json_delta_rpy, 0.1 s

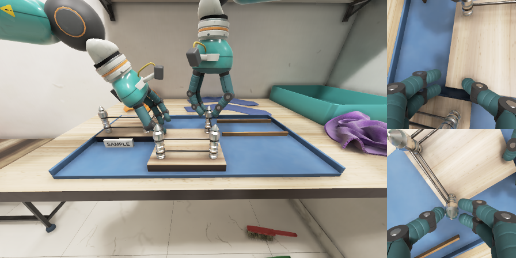R 507 -45 93, 0 -1 -100, 51 86 -1, 18, tips 0 -18 146, 12 17 146, -12 17 146. L 515 80 51, 25 -43 -87, -97 -7 -25, 28, tips 0 23 146, 12 -22 147, -12 -22 147. Base. Head -1 28. Camera 192 -1 203, 89 -1 -46, -1 -100 0

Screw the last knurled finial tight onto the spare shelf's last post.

{"right": {"grip": 0.09, "index": {"index_x": 0.0, "index_y": -2.5, "index_z": 0.0}, "middle": {"middle_x": 0.0, "middle_y": -1.9, "middle_z": 0.0}}, "left": {"grip": 0.26}}
